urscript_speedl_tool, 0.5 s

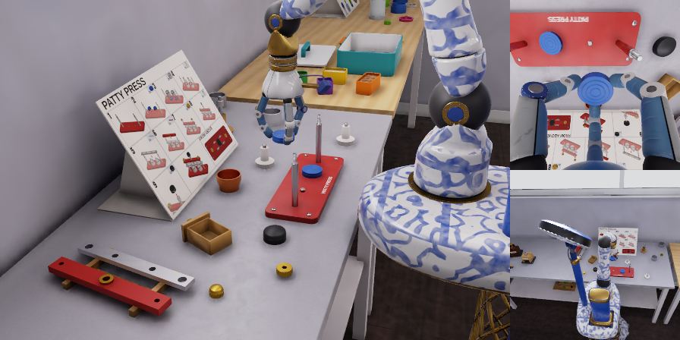R 48 508 1199, 0 100 -1, -75 0 -66, 45, tips 0 -30 146, 27 15 147, -27 15 146. Base. Camera 669, -1 45 89, 100 3 0

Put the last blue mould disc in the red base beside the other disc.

speedl(in_tool([0.054, -0.056, 0.168, -0.01, -0.01, -0.02]), a=5)
rq_move(202)
set_thumb([0.000, 0.000, 0.000])
set_index([0.000, 0.000, 0.000])
set_middle([0.000, 0.000, 0.000])
set_base([0.000, 0.000, 0.000])
